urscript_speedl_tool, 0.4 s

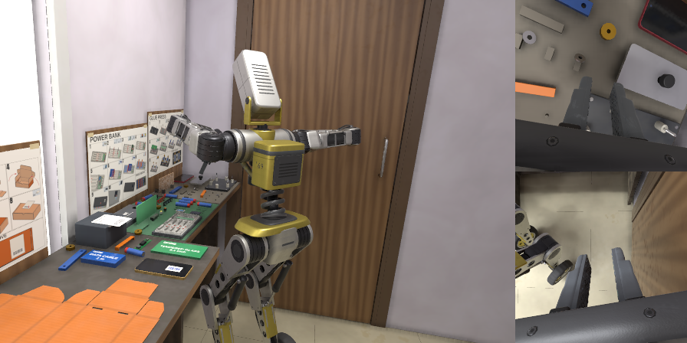R 132 389 1749, -44 90 -2, -4 0 100, 25. L -261 411 1702, -38 91 18, 2 -19 98, 22. Base. Camera 515, 2 23 97, 100 -7 0

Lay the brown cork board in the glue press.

speedl(in_tool([0.000, 0.000, 0.000, 0.00, 0.00, 0.00]), a=5) # right
rq_move(197) # right
speedl(in_tool([0.086, -0.008, 0.024, 0.10, -0.02, -0.69]), a=5) # left
rq_move(211) # left
set_base([0.000, 0.000, 0.000])
